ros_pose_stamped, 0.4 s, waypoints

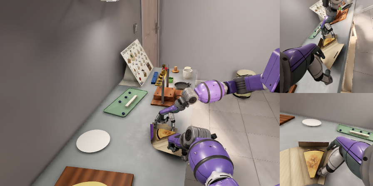R 506 -337 15, 14 38 -92, 95 -33 0, 55, tips 18 -1 124, 16 93 126, 6 43 72, -10 41 64. L 444 -126 43, 3 -4 -100, -54 84 -5, 28, tips 16 -17 107, 16 -76 107, 6 -43 74, -10 -40 66. Base. Camera 520 534 703, 11 -87 -48, -99 -10 -3
right_pose: {position: {x: 0.5058, y: -0.3374, z: 0.0146}, orientation: {x: -0.796, y: -0.569, z: -0.169, w: 0.118}}
right_gripper: {position: 0.0547}
right_thumb: {thumb_x: 0.0175, thumb_y: -0.0013, thumb_z: 0.1244}
right_index: {index_x: 0.0159, index_y: 0.0931, index_z: 0.1256}
right_middle: {middle_x: 0.0062, middle_y: 0.0435, middle_z: 0.0718}
right_ring: {ring_x: -0.0097, ring_y: 0.0408, ring_z: 0.0637}
left_pose: {position: {x: 0.4444, y: -0.1258, z: 0.0429}, orientation: {x: -0.283, y: 0.959, z: -0.026, w: 0.008}}
left_gripper: {position: 0.0280}
left_thumb: {thumb_x: 0.0163, thumb_y: -0.0165, thumb_z: 0.1067}
left_index: {index_x: 0.0165, index_y: -0.0757, index_z: 0.1070}
left_middle: {middle_x: 0.0061, middle_y: -0.0434, middle_z: 0.0739}
left_ring: {ring_x: -0.0100, ring_y: -0.0402, ring_z: 0.0658}
base: {forward: 0.0000, left: 0.0000, turn_left: 0.000}

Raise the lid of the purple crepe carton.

right_pose: {position: {x: 0.5044, y: -0.3366, z: 0.0061}, orientation: {x: -0.797, y: -0.569, z: -0.166, w: 0.120}}
right_gripper: {position: 0.0552}
right_thumb: {thumb_x: 0.0153, thumb_y: -0.0013, thumb_z: 0.1244}
right_index: {index_x: 0.0156, index_y: 0.0949, index_z: 0.1252}
right_middle: {middle_x: 0.0062, middle_y: 0.0435, middle_z: 0.0722}
right_ring: {ring_x: -0.0097, ring_y: 0.0406, ring_z: 0.0649}
left_pose: {position: {x: 0.4585, y: -0.1518, z: 0.0916}, orientation: {x: -0.282, y: 0.957, z: -0.065, w: 0.022}}
left_gripper: {position: 0.0262}
left_thumb: {thumb_x: 0.0154, thumb_y: -0.0177, thumb_z: 0.1067}
left_index: {index_x: 0.0165, index_y: -0.0759, index_z: 0.1071}
left_middle: {middle_x: 0.0061, middle_y: -0.0435, middle_z: 0.0741}
left_ring: {ring_x: -0.0100, ring_y: -0.0402, ring_z: 0.0659}
